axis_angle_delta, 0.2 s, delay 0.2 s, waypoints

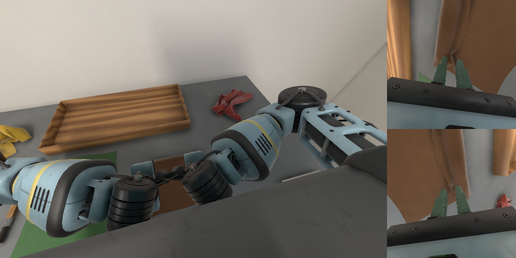R 347 -62 54, 54 1 -84, 84 -1 54, 18. L 349 63 56, 54 -2 -84, -84 1 -54, 18. Base. Head -14 52. Camera 160 -19 500, 60 -15 -78, -25 -97 0

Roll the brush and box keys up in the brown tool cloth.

right position: 0.3 0.0 1.0; rotation: -0.04 1.00 0.00 7.3
left position: 0.4 0.0 1.0; rotation: 0.04 1.00 0.00 7.2
base: -0.1 0.0 0.0
